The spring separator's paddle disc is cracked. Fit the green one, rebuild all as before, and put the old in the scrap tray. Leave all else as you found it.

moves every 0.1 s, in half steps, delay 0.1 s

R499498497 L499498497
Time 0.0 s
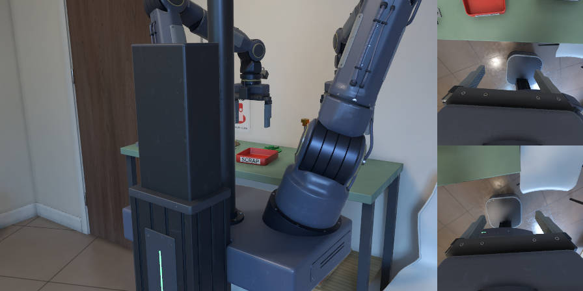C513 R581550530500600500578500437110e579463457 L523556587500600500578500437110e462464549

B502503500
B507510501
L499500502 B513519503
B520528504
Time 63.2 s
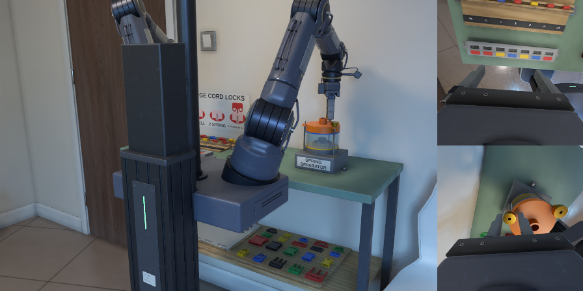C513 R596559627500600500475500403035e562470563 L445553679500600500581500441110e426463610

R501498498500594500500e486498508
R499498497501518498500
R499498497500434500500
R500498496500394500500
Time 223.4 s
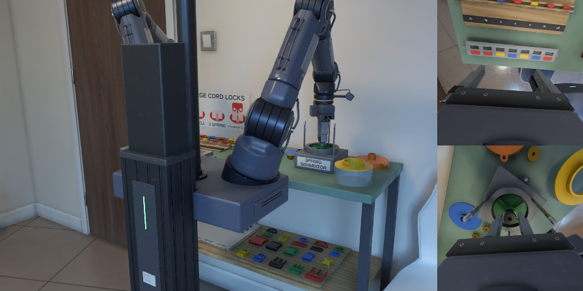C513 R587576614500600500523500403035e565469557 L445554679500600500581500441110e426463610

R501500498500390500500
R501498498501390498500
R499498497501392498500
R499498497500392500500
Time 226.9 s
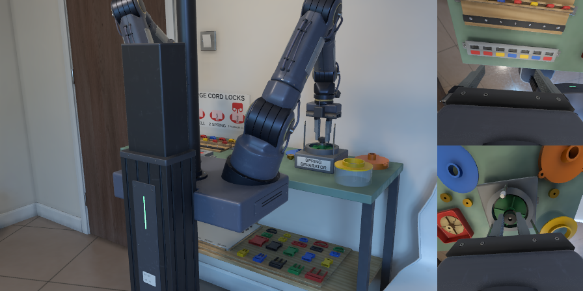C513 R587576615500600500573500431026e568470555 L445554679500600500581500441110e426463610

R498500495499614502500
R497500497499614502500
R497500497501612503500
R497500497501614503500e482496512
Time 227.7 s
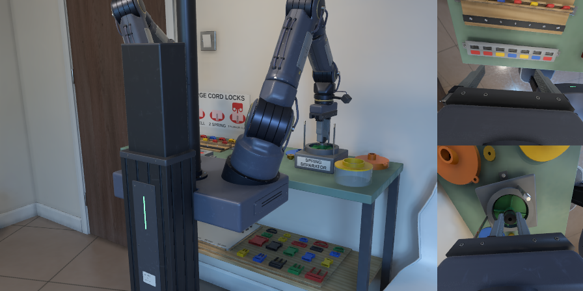C513 R587576614500600500425500434026e558468561 L445554679500600500581500441110e426463610

R499498497500464500500
R501498498500420500490
R501498498500462500490
R499498497500496500490
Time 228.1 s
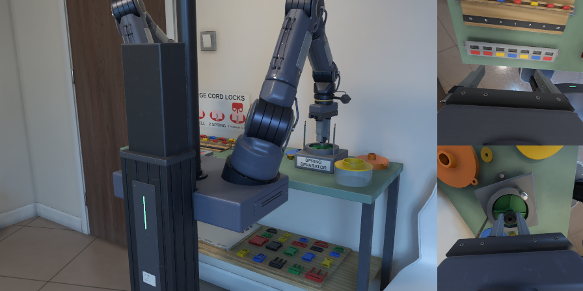C513 R587576614500600500428500430026e558468562 L445554679500600500581500441110e426463610

hold
R499498497500508500500
R499498497500526500500
R499498497500534500500
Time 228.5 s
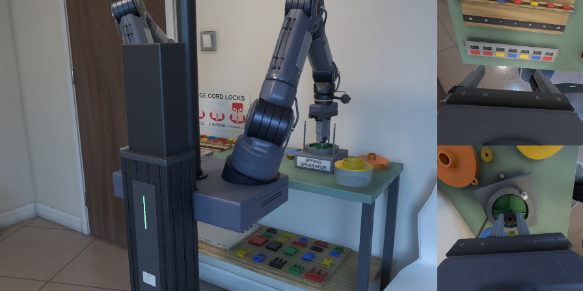C513 R587576614500600500426500433026e557468562 L445554679500600500581500441110e426463610

R499498497500522500500
hold
hold
R501498498500504500516
hold
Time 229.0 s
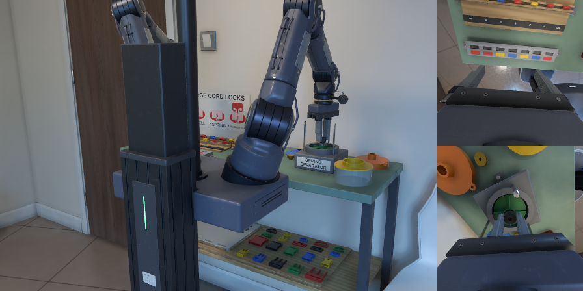C513 R587576615500600500419500442026e556467562 L445554679500600500581500441110e426463610

hold
hold
hold
R499500497
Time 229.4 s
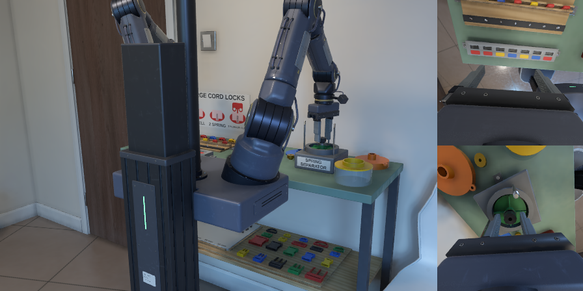C513 R587576614500600500418500443042e556467563 L445554679500600500581500441110e426463610

hold
hold
R501470498
R499442497
R499426497502500501500
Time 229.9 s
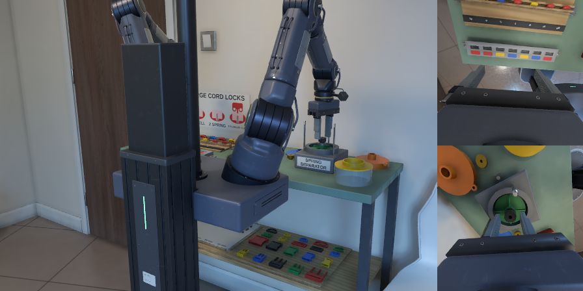C513 R588572614500600500418500443042e556467561 L445554679500600500581500441110e426463610

R501420498500498500538
R501422498500478500500
R501432492500454500500
R513448460500426500500
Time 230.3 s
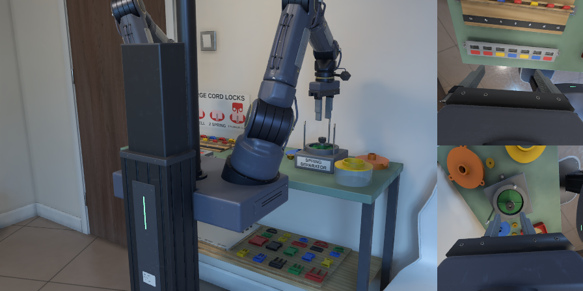C513 R587555614500600500425500434042e554464552 L445554679500600500581500441110e426463610

R526470428500408500500
R534494408500404500500
R537512400500404500500
R535530404500410500500
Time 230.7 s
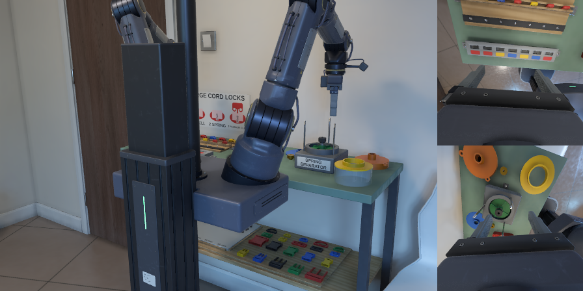C513 R593551598500600501483501402080e557462537 L445554679500600500581500441110e426463610

R532542412498416499500
R530556417498416499500
R525568430500418500500
R518582447501418498500
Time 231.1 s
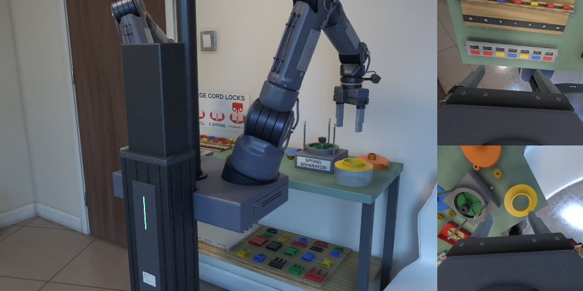C513 R600562580500600500546501411080e558463528 L445554679500600500581500441110e426463610

R512584464501426498500
R506570479500448500500
R501546492500476500500
R499522497
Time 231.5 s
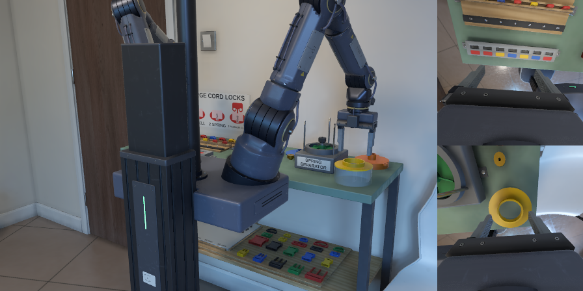C513 R603578573499600500580501440080e563464533 L446554679500600500581500441110e426463610

R498504499501498498500
hold
hold
hold
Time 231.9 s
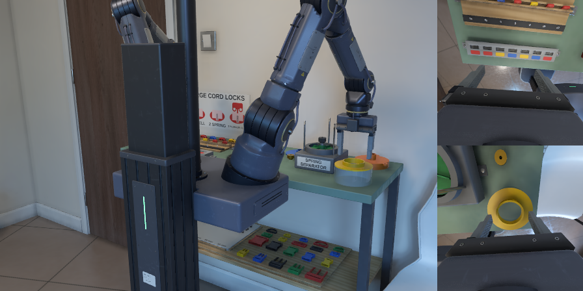C513 R603580573500600501581500442080e564465534 L445554679500600500581500441110e426463610

hold
R500512500
R500524500498500499500
R499526497
R499520497
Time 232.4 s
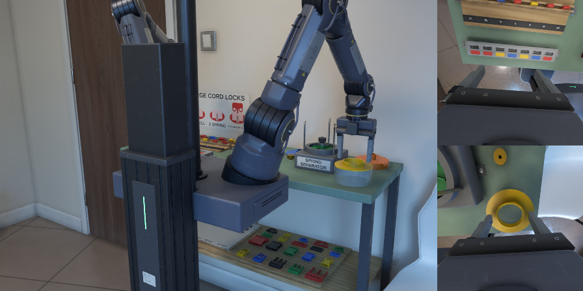C513 R603583574500600500582500442080e565466537 L446554679500600500581500441110e426463610

R499512497
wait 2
R498498499500500500476
hold
R499498497
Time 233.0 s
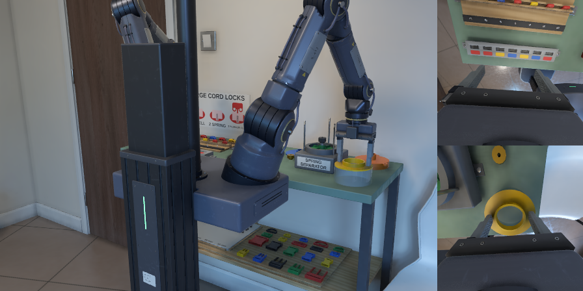C513 R603585573500600500581500442080e567466539 L445554679500600500581500441110e426463610

hold
hold
hold
hold
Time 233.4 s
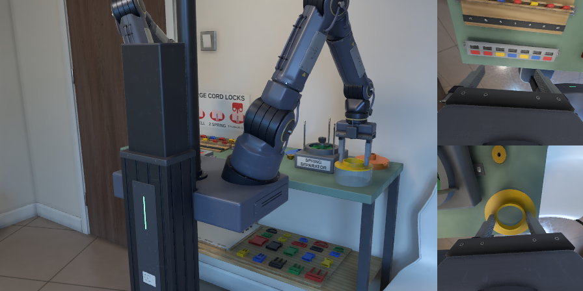C513 R603585573500600500581500442067e567466539 L445554679500600500581500441110e426463610

hold
R500472500
R499442502502500501500
R495420507
R492410516
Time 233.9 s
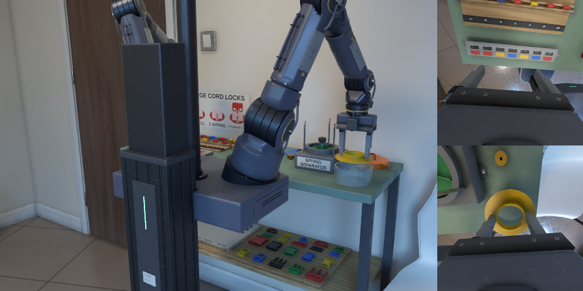C513 R602577574500600500581500442067e564465534 L445553679500600500581500441110e426463610

R488406530
R485414539
R480424552
R475432563
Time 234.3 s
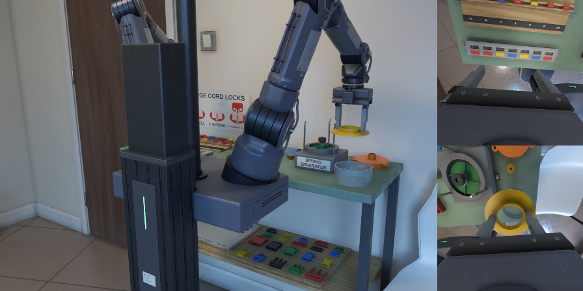C513 R600558581500600500581500442067e558463526 L445554679500600500581500441110e426463610

R471446575
R469462580
R466476588
R466492588
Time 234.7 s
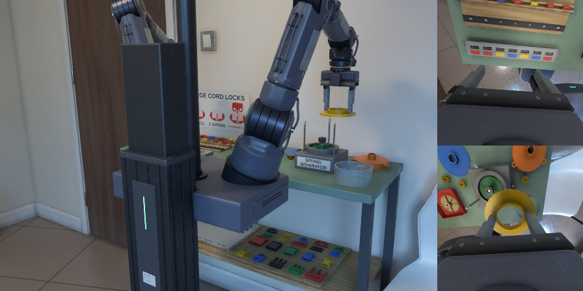C513 R593547598500600500581500442067e558463531 L445554679500600500581500441110e426463610

R473516575
R476536562
R486540535
R496532511
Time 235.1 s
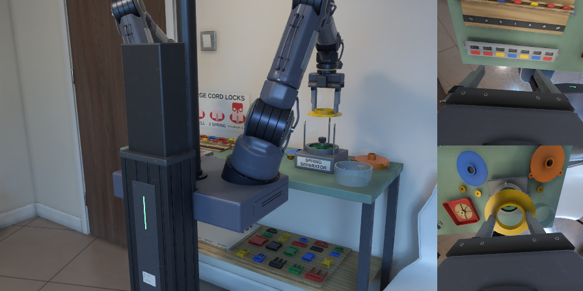C513 R588552614500600500581500442067e560464546 L445554679500600500581500441110e426463610

R498518499
hold
hold
hold
R501506496
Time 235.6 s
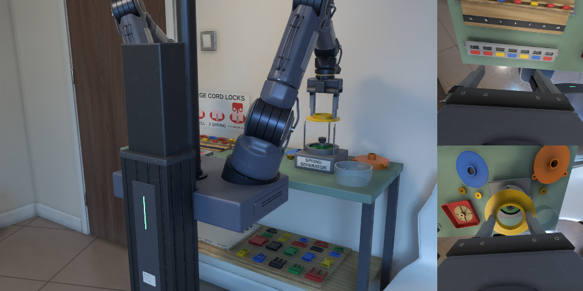C513 R587555615500600500581500442067e560465548 L445554679500600500581500441110e426463610

R501514496
R499524497
R499532497
R501540498
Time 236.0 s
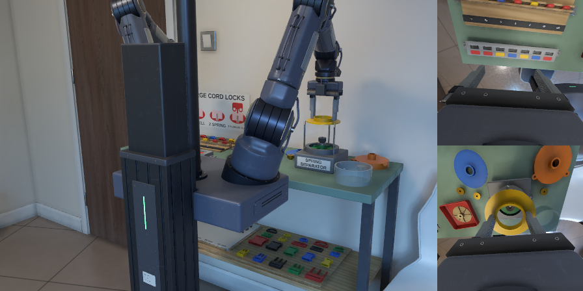C513 R588558615500600500581500442067e561465549 L445554679500600500581500441110e426463610

R501546498
R499550497e504508529
R499550497
R499550497
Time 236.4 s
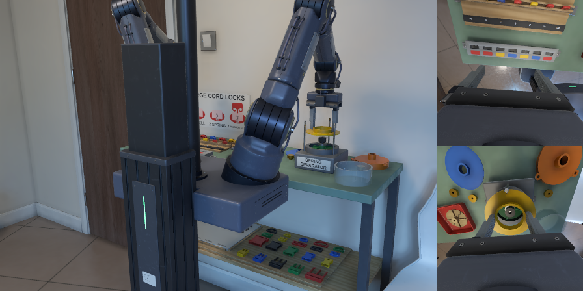C513 R588568615500600500581500442067e562467554 L445553679500600500581500441110e426463610

R501544498
R501532498
R499520497
R499510497
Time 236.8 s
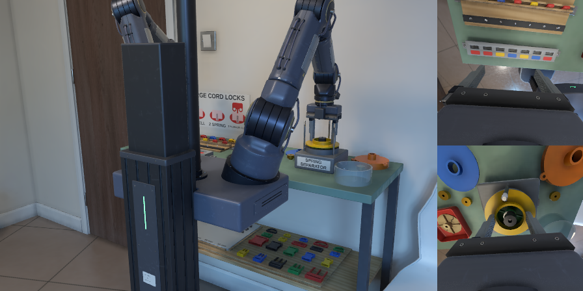C513 R588578615500600500581500442067e564469559 L445554679500600500581500441110e426463610

hold
hold
R501498498500500500500
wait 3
R499500497500500500513
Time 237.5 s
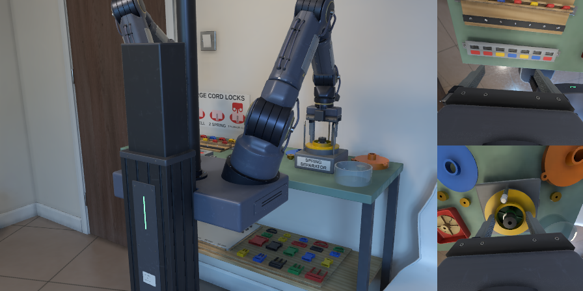C513 R588579615500600500581500442067e564469560 L445554679500600500581500441110e426463610

hold
hold
hold
hold
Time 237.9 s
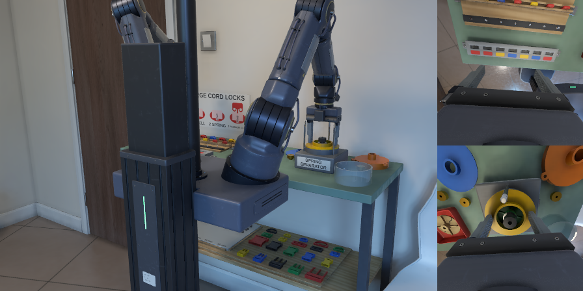C513 R588579615500600500581500442080e564470560 L445554679500600500581500441110e426463610

hold
R498470499
R498442499500500500460
R499418497500500500460
R503410493500500500460
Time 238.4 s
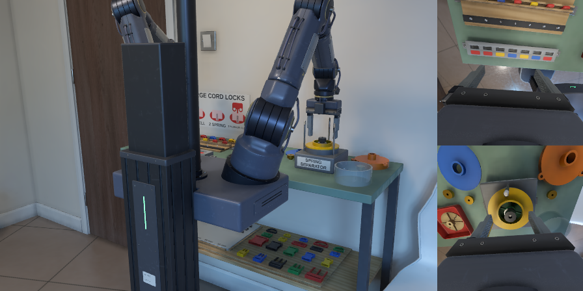C513 R587571615500600500581500442080e563468557 L445554679500600500581500441110e426463610

R518414464
R535430432500500500462
R545456412
R548480405
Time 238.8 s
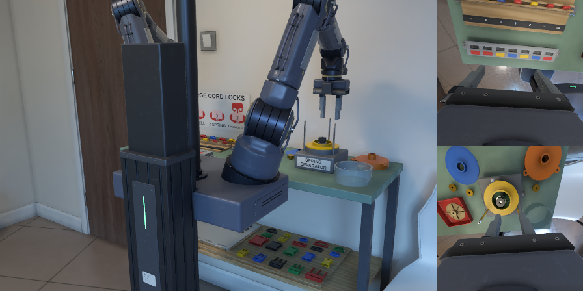C513 R593554605500600500581500442033e560464543 L445554679500600500581500441110e426463610

R547504407
R546522409
R546536410
R542546415
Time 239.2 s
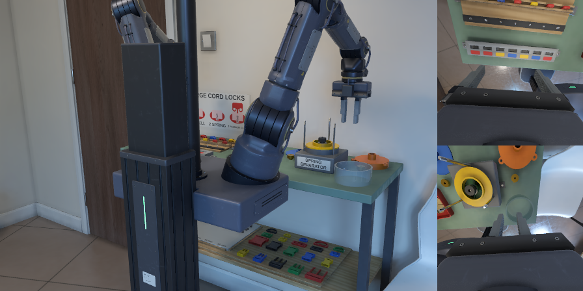C513 R603556585500600500581500442028e559463531 L445554679500600500581500441110e426463610

R539560421
R536570430
R528578444
R518580460
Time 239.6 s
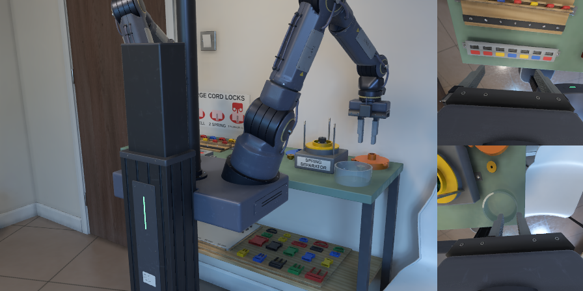C513 R612573568500600500581500442028e564465531 L446553679500600500581500441110e426463610

R509566476
R504546489
R499522497
hold
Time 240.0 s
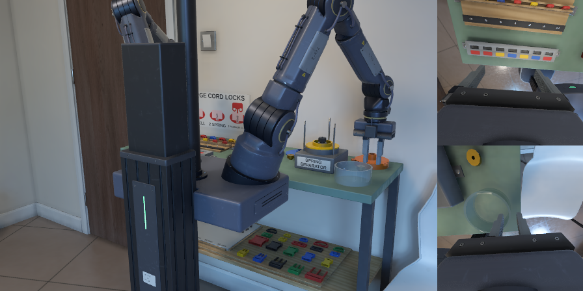C513 R614584565500600500581500442028e569467536 L446554679500600500581500441110e426463610

hold
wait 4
R500498500
hold
hold
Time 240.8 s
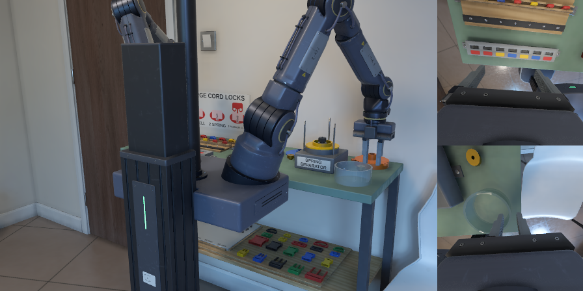C513 R613584565500600500581500442028e569467536 L445553679500600500581500441110e426463610

hold
R498518499
R500534500
R500536500
R499528497
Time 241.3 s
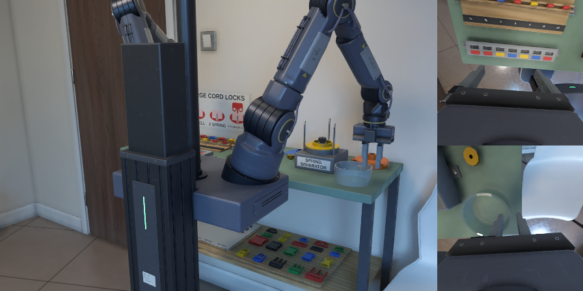C513 R614589565500600500581500442028e572469540 L446554679500600500581500441110e426463610

R499514497
hold
hold
R498498499500500500472
hold
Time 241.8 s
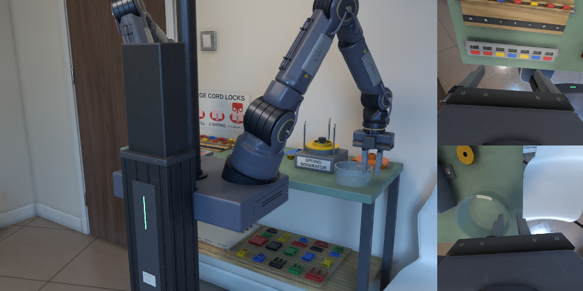C513 R614591565500600500581500442028e573470541 L445553679500600500581500441110e426463610

R499500497
hold
hold
hold
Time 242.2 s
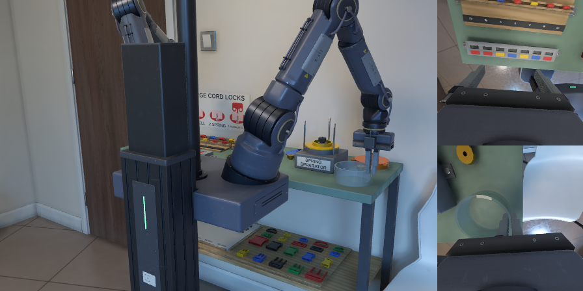C513 R614591565500600500581500442006e573470541 L445553679500600500581500441110e426463610

hold
hold
R500470500
R500440500
R497416503
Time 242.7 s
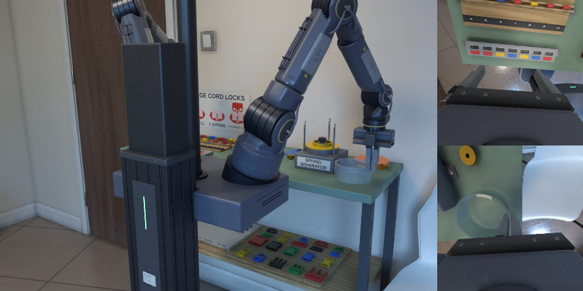C513 R614587565500600500581500442005e572469540 L446554679500600500581500441110e426463610

R495404507
R493402512
R492400521
R488404530
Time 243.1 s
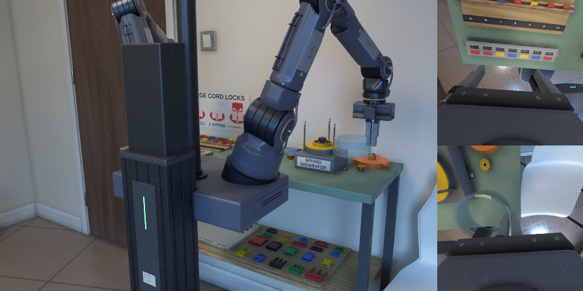C513 R613567568500600500581500442005e562464529 L445553679500600500581500441110e426463610

R486406537
R482414547
R478424556
R473438569
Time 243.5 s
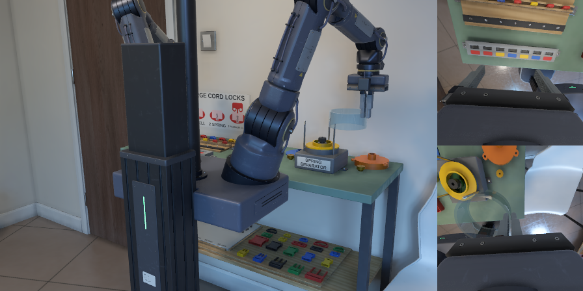C513 R610547577500600500581500442005e558463524 L445553679500600500581500441110e426463610

R470454578
R467474586
R466494588
R470522578
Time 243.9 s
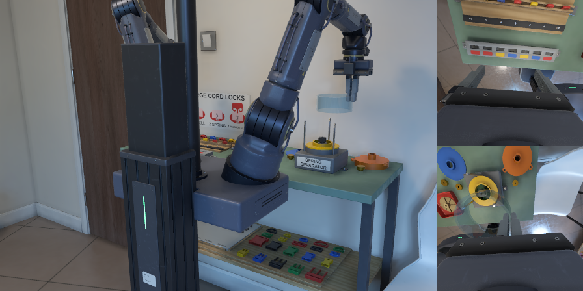C513 R603539595500600500581500442005e559463531 L445554679500600500581500441110e426463610

R476542562502500501500
R486544535
R493534512
R498518499
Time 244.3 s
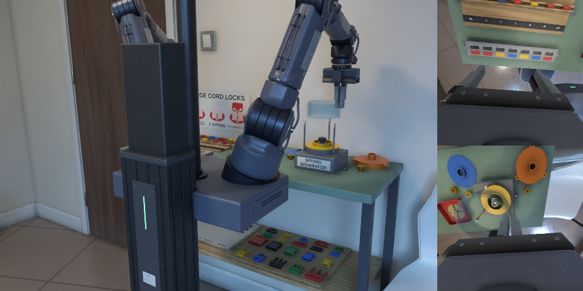C513 R599547607500600500581500442005e562464542 L445554679500600500581500441110e426463610

hold
hold
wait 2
R501506498
R501514498
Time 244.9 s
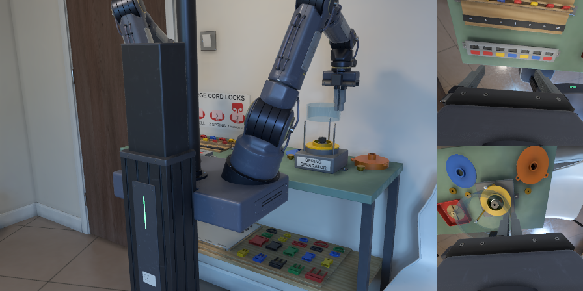C513 R599549607500600500581500442005e562464542 L445554679500600500581500441110e426463610

R499522497
R499528497
R499538497
R499544497e502504522
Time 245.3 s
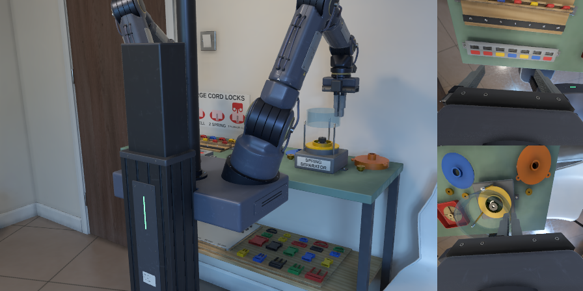C513 R599554606500600500581500442006e563465544 L445553679500600500581500441110e426463610

R499556502
R504560506
R505570504
R504502501500500500500
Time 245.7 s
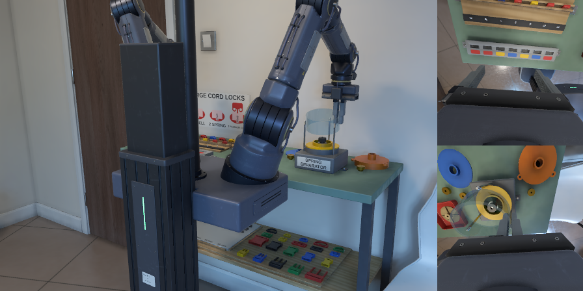C513 R598560606499600501582502443006e563465546 L445554678500600500581500441110e426463610

hold
hold
hold
hold
hold
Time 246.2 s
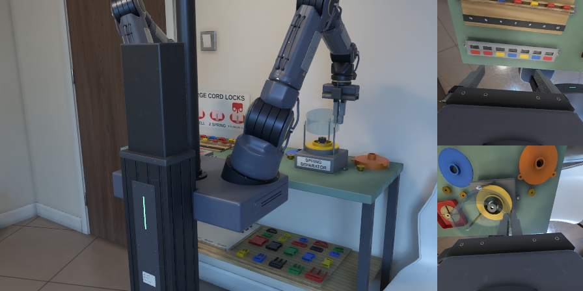C513 R598560606498600502582503443006e563465546 L445553679500600500581500441110e426463610

R502500501
hold
R501498498
R501498498498502499500
R501498498495502502500
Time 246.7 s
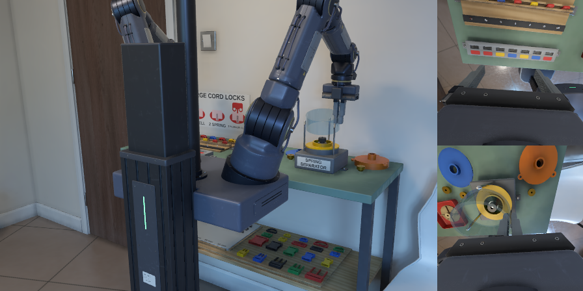C513 R598559606498600501582502443006e563465545 L445554679500600500581500441110e426463610

R501498498492502503500
R501498498490502505500
R501500498487504506500
R501502498487504506500
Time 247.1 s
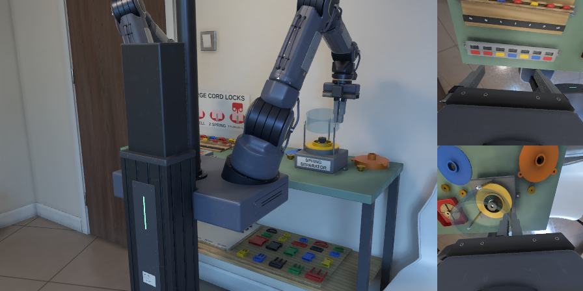C513 R598559606495600496582502443006e564466548 L445554679500600500581500441110e426463610

R501502498485502505500
R501504498485502505500
R501506498485502505500
R501506498486502503500
